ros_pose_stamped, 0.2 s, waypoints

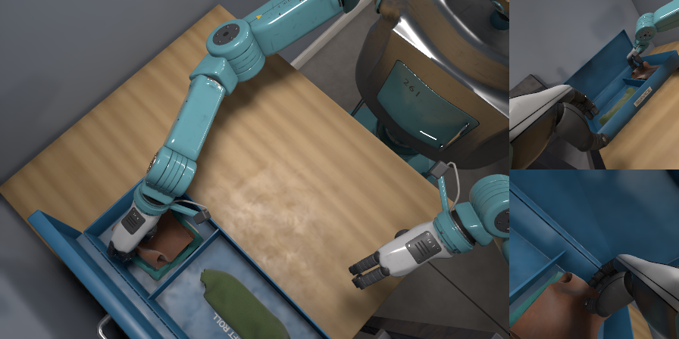R 764 -227 911, 17 -2 -99, 98 -7 17, 23, tips 15 28 124, 21 66 125, 4 66 125. L 503 110 1047, 28 -13 -95, -93 20 -31, 41, tips 15 -19 124, 21 -75 126, 4 -75 125. Base. Camera 682 9 1773, -22 -20 -96, -69 72 1
right_pose: {position: {x: 0.7640, y: -0.2273, z: 0.9108}, orientation: {x: 0.730, y: 0.678, z: 0.056, w: 0.063}}
right_gripper: {position: 0.0229}
right_thumb: {thumb_x: 0.0151, thumb_y: 0.0280, thumb_z: 0.1243}
right_index: {index_x: 0.0211, index_y: 0.0658, index_z: 0.1249}
right_middle: {middle_x: 0.0039, middle_y: 0.0659, middle_z: 0.1249}
left_pose: {position: {x: 0.5033, y: 0.1099, z: 1.0467}, orientation: {x: -0.617, y: 0.771, z: -0.142, w: 0.070}}
left_gripper: {position: 0.0405}
left_thumb: {thumb_x: 0.0146, thumb_y: -0.0192, thumb_z: 0.1242}
left_index: {index_x: 0.0211, index_y: -0.0748, index_z: 0.1255}
left_middle: {middle_x: 0.0039, middle_y: -0.0746, middle_z: 0.1254}
base: {forward: 0.0000, left: 0.0000, turn_left: 0.000}

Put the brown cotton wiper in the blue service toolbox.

right_pose: {position: {x: 0.7644, y: -0.2277, z: 0.9150}, orientation: {x: 0.730, y: 0.678, z: 0.058, w: 0.067}}
right_gripper: {position: 0.0266}
right_thumb: {thumb_x: 0.0152, thumb_y: 0.0262, thumb_z: 0.1243}
right_index: {index_x: 0.0211, index_y: 0.0675, index_z: 0.1250}
right_middle: {middle_x: 0.0039, middle_y: 0.0672, middle_z: 0.1248}
left_pose: {position: {x: 0.5033, y: 0.1097, z: 1.0473}, orientation: {x: -0.617, y: 0.771, z: -0.142, w: 0.070}}
left_gripper: {position: 0.0403}
left_thumb: {thumb_x: 0.0149, thumb_y: -0.0195, thumb_z: 0.1243}
left_index: {index_x: 0.0211, index_y: -0.0743, index_z: 0.1255}
left_middle: {middle_x: 0.0039, middle_y: -0.0743, middle_z: 0.1253}
base: {forward: 0.0001, left: 0.0000, turn_left: 0.000}
